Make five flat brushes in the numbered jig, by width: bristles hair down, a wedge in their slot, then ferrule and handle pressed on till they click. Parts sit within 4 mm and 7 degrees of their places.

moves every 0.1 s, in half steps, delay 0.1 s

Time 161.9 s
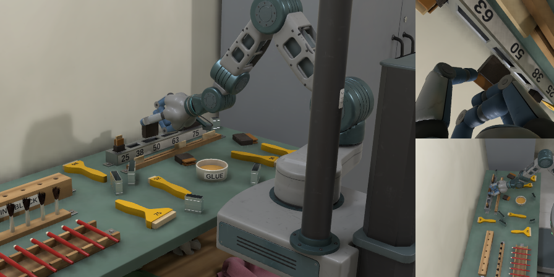C519 R463626666429541558436499423042t500470656i485500628m500531659r523500597e541540602

R500500500
R500502500
R501506501503500500500
R501510501
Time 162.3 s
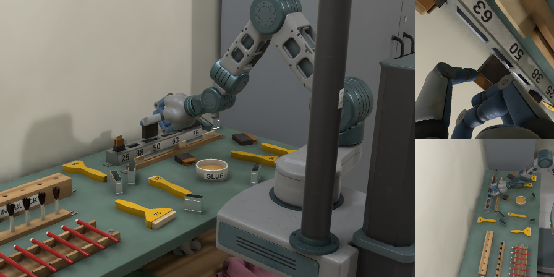C519 R463627666430541558436499423042t500470656i485500628m500531659r523500597e540540602

R501510501501498499500
R500510500
R500510500500500500500
R500510500
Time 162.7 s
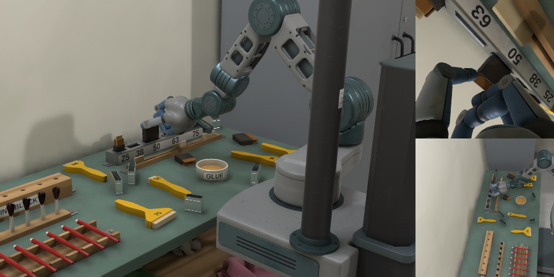C519 R463629666429541558437500423042t500470656i485500628m500531659r523500597e540542604

R500510500
R500510500
R500510500
R500510500
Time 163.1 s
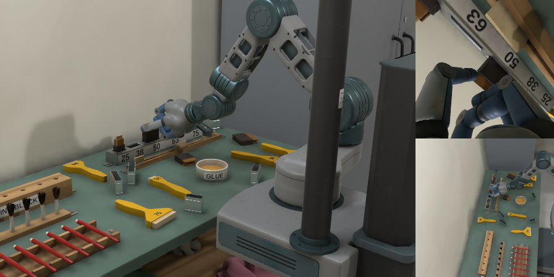C519 R463631666429540558437500423042t500470656i485500628m500531659r523500597e539543604

R500510500
R499510499
R500510500
R500510500
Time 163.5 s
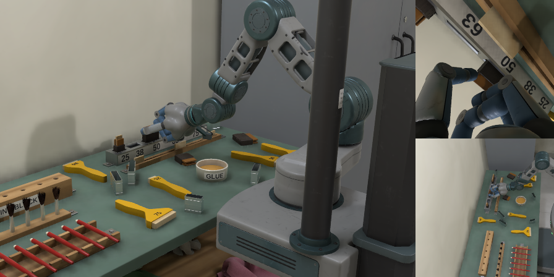C519 R463633666429540558437500423042t500470656i485500628m500531659r523500597e537545605

R500510500
R499508499
R500504500
hold
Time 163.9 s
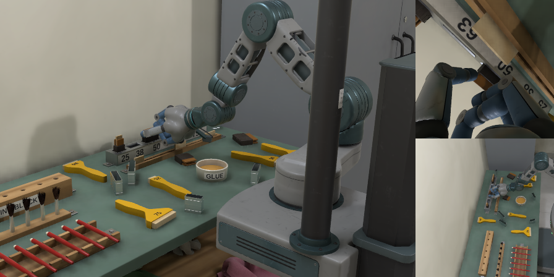C519 R463635666429540558437500423042t500470656i485500628m500531659r523500597e536546606

hold
Rt500482500m500511500
Rt500483499m500509499
Rt500483499
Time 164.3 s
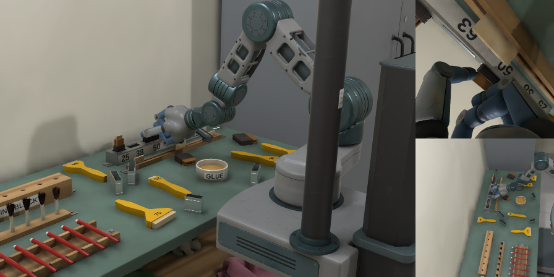C519 R463635666429540558437500423052t500462656i485500628m500533659r523500597e536546606

Rt500490500m500511500
Rt500498502m500509500
Rt500502502
Rm500503499
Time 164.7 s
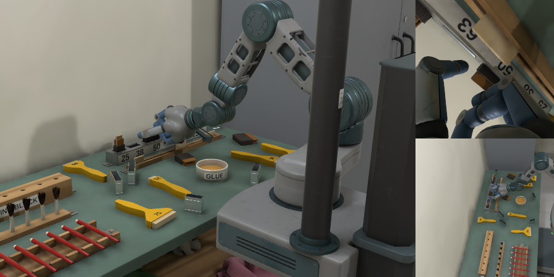C519 R463635666429540558437500423077t500450657i485500628m500546658r523500597e536546606

hold
hold
R509482494499502501500
R523464492493504501500
R550456499472510506500
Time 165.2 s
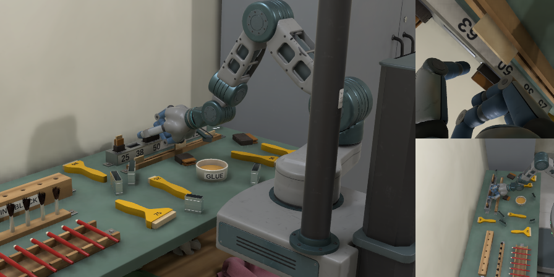C519 R464634666429540558436500423076t500453658i485500628m500547657r523500597e537545605

R573460515448518512500
R588468526432526517500
R589478530426532517500
R589486533425536515500
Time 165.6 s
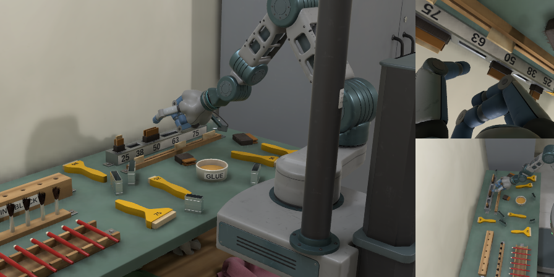C519 R478626668433553552428471437076t500453658i485500628m500547657r523500597e553535603

R589490536426538511500
R589494539426542508500
R586498539428546504500
R586502541431548501500
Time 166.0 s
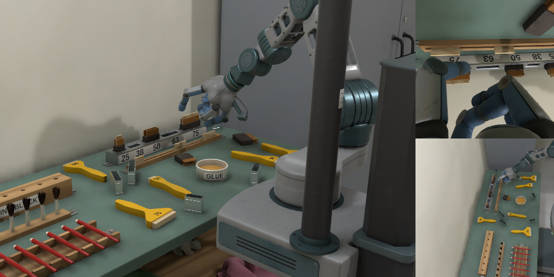C519 R497625675440571536421441484076t500453658i485500628m500547657r523500597e564532605

R586504541431552498500
R586510541434554495500
R585514540436556493500e515540561
R583518541438558488500
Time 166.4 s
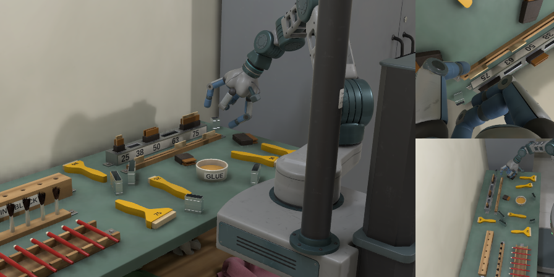C519 R515626683451585517426448543076t500453658i485500628m500547657r523500597e568536614

R583524541442558484500
R575532539448554481500
R563540533455546483500
R544542521470532487500
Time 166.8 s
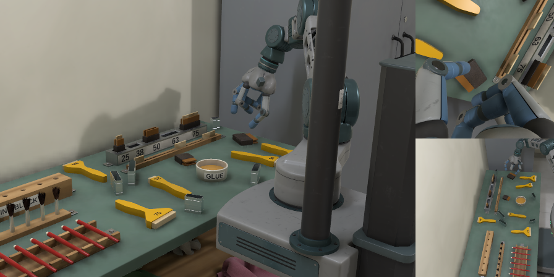C519 R533631690463593497451483585076t500453658i485500628m500547657r523500597e570548629

R524540513486518491500
R510522504496508496500
R501506501499502499500
hold
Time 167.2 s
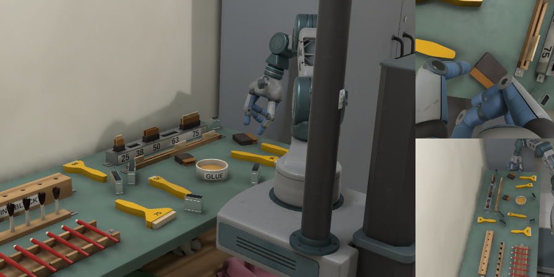C519 R540638693468594489465499594076t500453658i485500628m500547657r523500597e569557637

hold
R500508500
R500518500
R499526501
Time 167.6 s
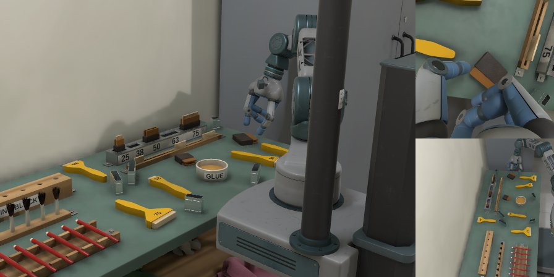C519 R540639693468594488465499594076t500453658i485500628m500547657r523500597e569558637

R499528501
R500526500
R500518500
R500508500
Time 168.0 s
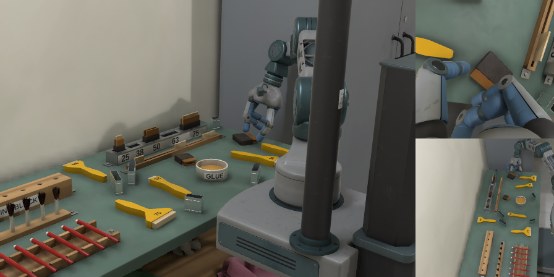C519 R539645694468594488465500594076t500453658i485500628m500547657r523500597e569559638

hold
hold
Rt500508500m500489500
hold
Rm500489500
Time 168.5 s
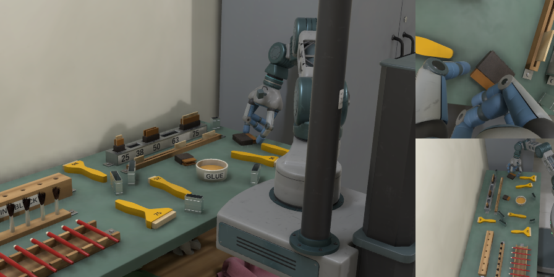C519 R539646694468594488465499594072t500454658i485500628m500545657r523500597e569560638

hold
Rt500504500m500492500
Rt500505500m500489499
Rt500507499m500487498
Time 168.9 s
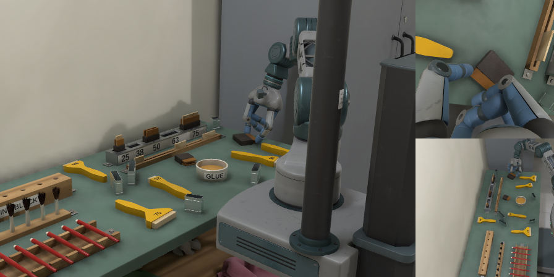C519 R539646694468594489465499594059t500460658i485500628m500537659r523500597e569560638

Rt500508498m500486496
Rt500509496m500486495
Rt500510496m500488496
hold
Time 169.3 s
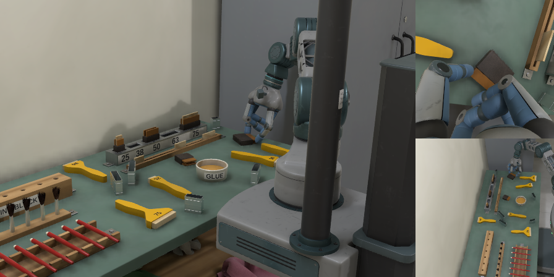C519 R539646694468594489465499594056t500461657i485500628m500536659r523500597e569560638

hold
R497480500501498501500
R492456497506494503500
R475438491520478509500
